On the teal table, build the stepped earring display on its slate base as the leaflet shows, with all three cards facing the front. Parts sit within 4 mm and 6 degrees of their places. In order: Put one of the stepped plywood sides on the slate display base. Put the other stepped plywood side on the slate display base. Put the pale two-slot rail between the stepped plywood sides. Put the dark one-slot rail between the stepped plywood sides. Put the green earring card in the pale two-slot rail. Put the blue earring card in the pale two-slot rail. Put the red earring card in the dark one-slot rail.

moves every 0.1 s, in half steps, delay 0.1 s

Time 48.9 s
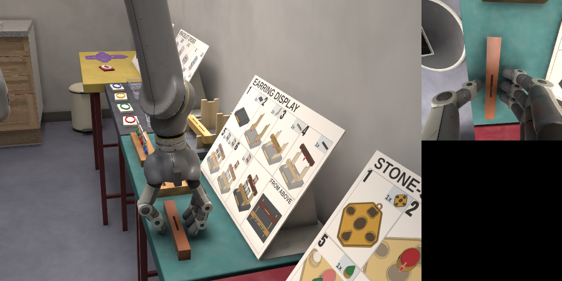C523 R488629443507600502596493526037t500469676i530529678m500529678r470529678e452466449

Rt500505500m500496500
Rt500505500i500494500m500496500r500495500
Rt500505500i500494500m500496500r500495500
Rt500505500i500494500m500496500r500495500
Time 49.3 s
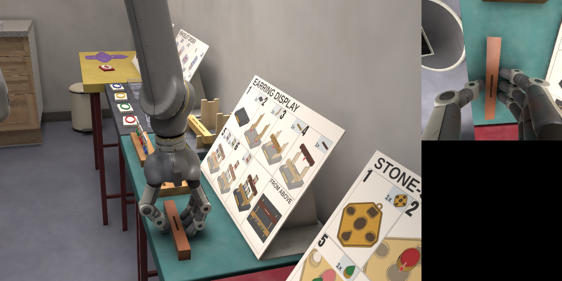C523 R488629443507600502596493526027t500474676i530523678m500524678r470523678e452466449

Rt500505500i500494500m500496500r500495500
Rt500500499i500499499m500496500r500499500
Rt500500499m500496500
Rt500503499i500497499m500501500r500499499
Rt500508498i500495499m500499500r500496499
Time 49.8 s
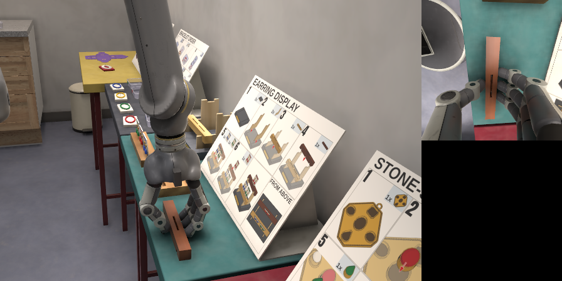C523 R488629443507600502596493526022t500475676i530520678m500520678r470521678e452466449

Rt500514496i500492498m500497499r500494498
R500498500t500516495i500491498m500493498r500492498
R500488500i500491497r500491497
R499476504
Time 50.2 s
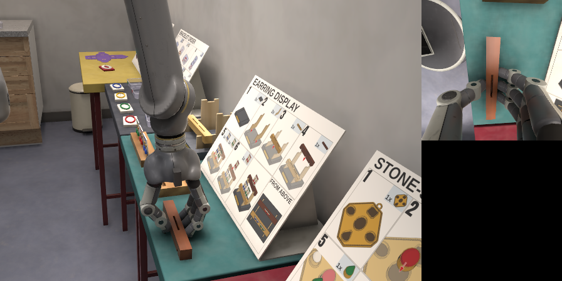C523 R488628443506600502596493526019t500478676i530519679m500520678r470521678e452466449

R495458519
R492442540
R485440569498498500500
R477446593
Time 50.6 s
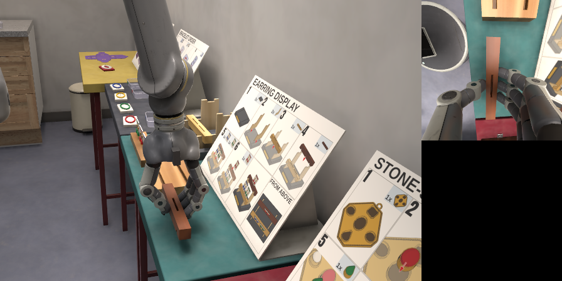C523 R486618449507600502596493526019t500478676i530519679m500520678r470520678e445460455

R475454608500498500500e438470588
R476458611500496500500e439478583
R480462613
R487466614500498500500
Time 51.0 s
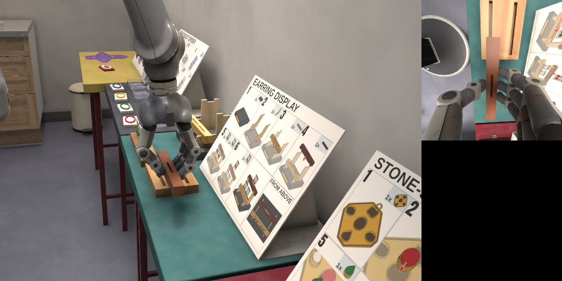C523 R481608473507600502596493528019t500478676i530519679m500520678r470520678e432452473

R495468614500496500500
R505468615
R515470615500498502500
R525474615500498502500
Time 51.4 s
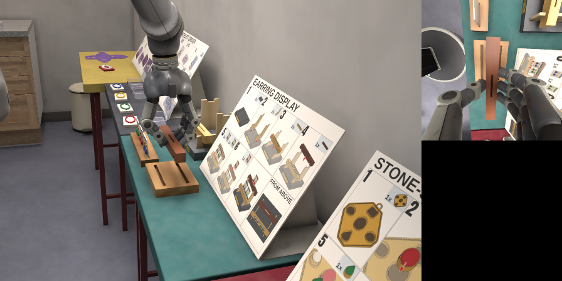C523 R481601498507600502595493530019t500478676i530519679m500520678r470520678e420451487

R537476611500498500500
R543478610500496500500
R548482607
R554484604502498500500
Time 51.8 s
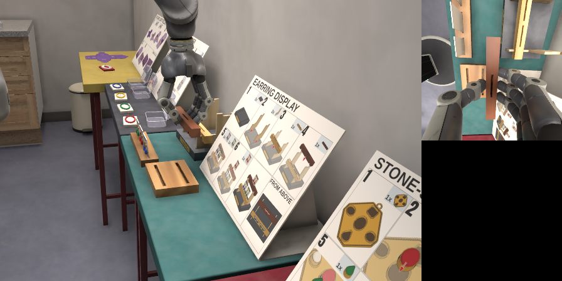C523 R491595526506600501595494532019t500478676i530519679m500520678r470520678e418459501

R556484604
R556482604502498498500
R554484604e521562543
R554486603502498498500e525570542
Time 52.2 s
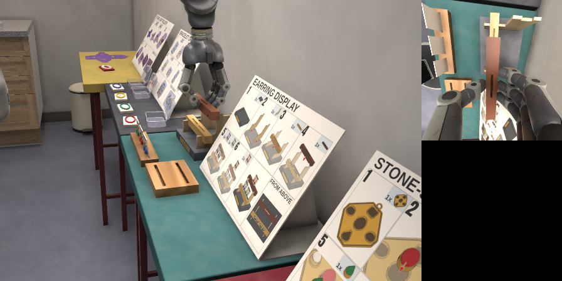C523 R501592546506600501594494533019t500478676i530519679m500520678r470520678e421468508

R547492589
R539498573502498500500
R523508541
R509514515
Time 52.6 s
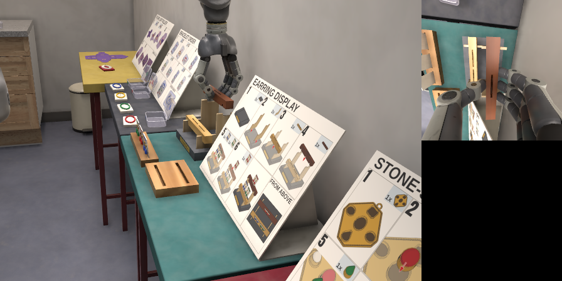C523 R511591564506600501594494534019t500478676i530519679m500520678r470520678e428484515

R500510502
R500504500
hold
hold
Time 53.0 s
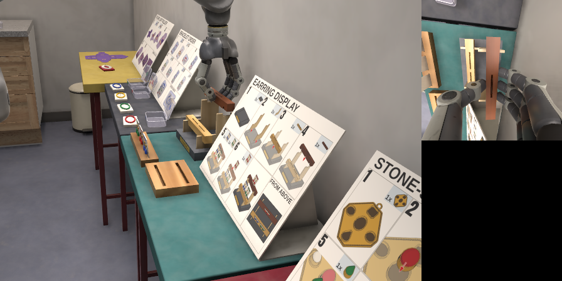C523 R511593565506600502594494534019t500478676i530519679m500520678r470520678e429486516

R500500500
hold
hold
hold
R500500500502502498500
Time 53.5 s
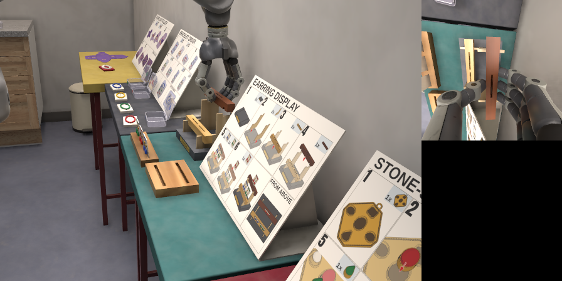C523 R511594565506600502594493534019t500478676i530519679m500520678r470520678e429486516

R500502500504504497500
R498508500
R500512498
R500514498
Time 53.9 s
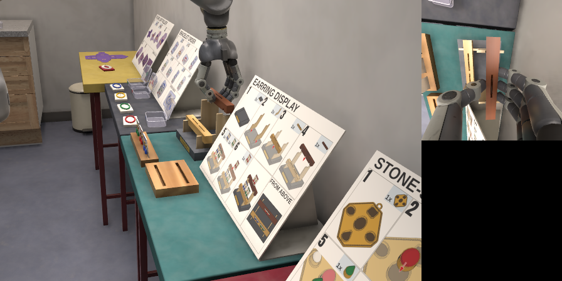C523 R511595565507600504594492532019t500478676i530519679m500520678r470520678e429486516

R500512500
R500512500
R500514500
R500514500
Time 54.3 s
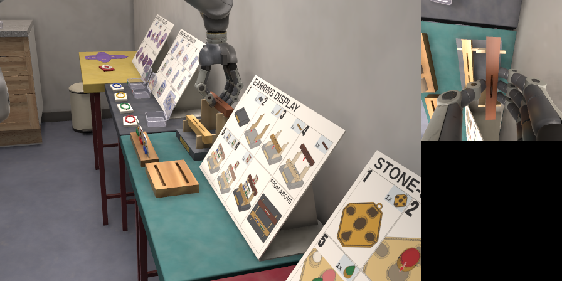C523 R511598565507600503594492532019t500478676i530519679m500520678r470520678e429487517

R500514500
hold
hold
Rt500513495m500493497
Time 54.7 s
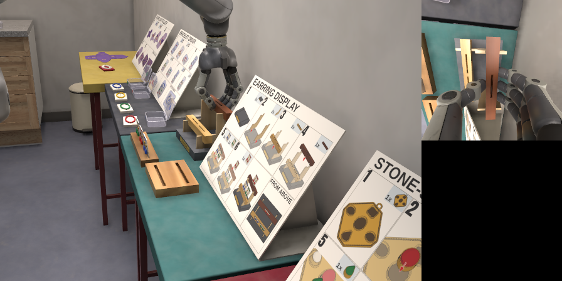C523 R511600565507600504594492532019t500478676i530519679m500520678r470520678e430488517

hold
Rt500510496i500494498m500495498r500493498
Rt500504499i500498500m500498500r500498500
Rt500499500i500501500m500501500r500501500
Rt500498500i500502500m500502500r500502500
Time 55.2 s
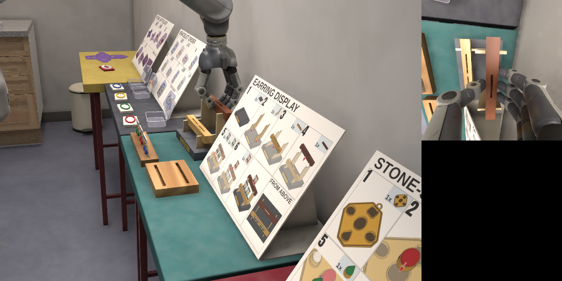C523 R511600565507600504594492532020t500477676i530519679m500520678r470520678e430488517

Rt500497500i500503500m500504500r500504500
Rt500496500i500504500m500505500r500504500
Rt500493500i500508500m500506500r500507500
Rt500495500i500507499m500505500r500505500
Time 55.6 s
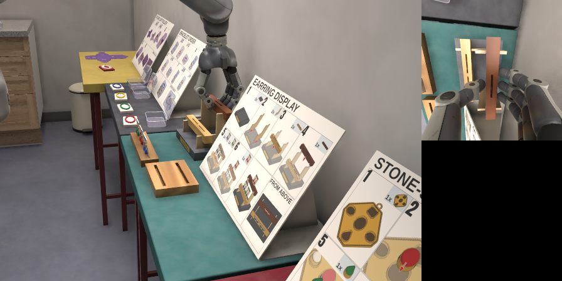C523 R511600565507600504594492532028t500474676i530523679m500525678r470525678e429488517

hold
hold
R500498500
R500490500
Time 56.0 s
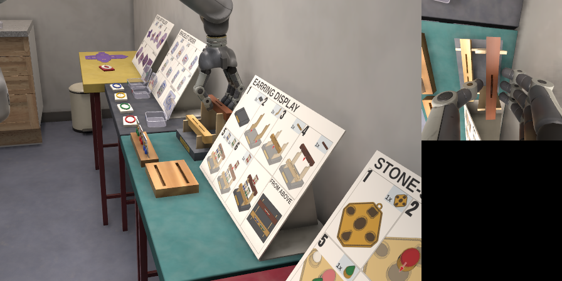C523 R511600565507600504594492532036t500469676i530529678m500528678r470529678e429488517

R500480500
R498466498i500499500
R488458498
R459468499497500496500
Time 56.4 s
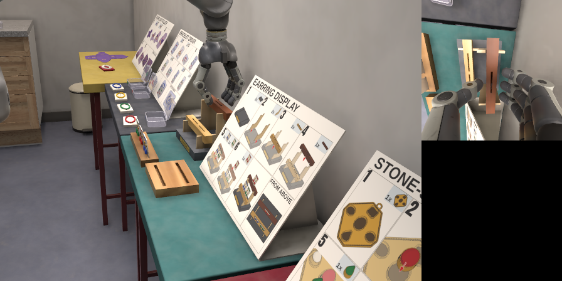C523 R511595565508600504594492532036t500469676i530529678m500529678r470529678e429486516

R429488498495500493500
R404506498492500489500
R394518498492502489500
R392524496492502489500
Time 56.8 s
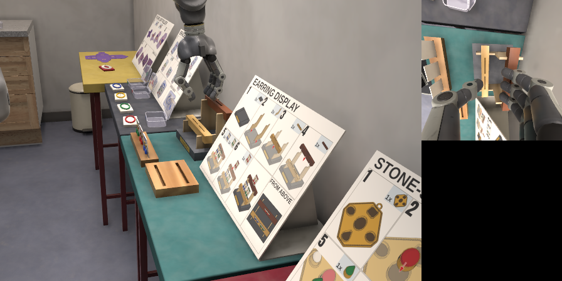C523 R491594564515599500594486532036t500469676i530528678m500529678r470529678e411474518

R392524496492500489500e400480521
R390524498492500489500e398488521
R390524498492502489500
R396526497492502489500
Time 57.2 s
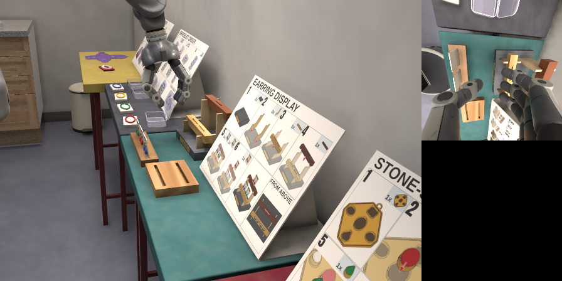C523 R470598564522597495593481532036t500469676i530528678m500529678r470529678e395470521

R400528497492500489500
R418530497492500491500
R441530498495500493500
R469526499
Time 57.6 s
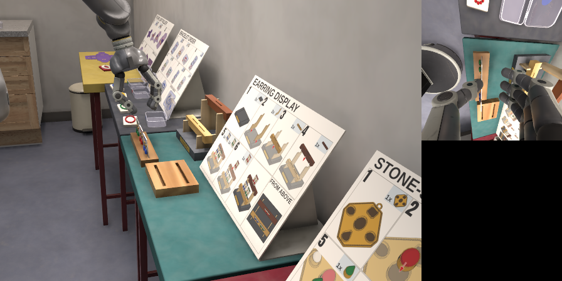C523 R449605563530595490591474533036t500469676i530528678m500529678r470529678e372472524

R490518500
R500512500
hold
R500504500
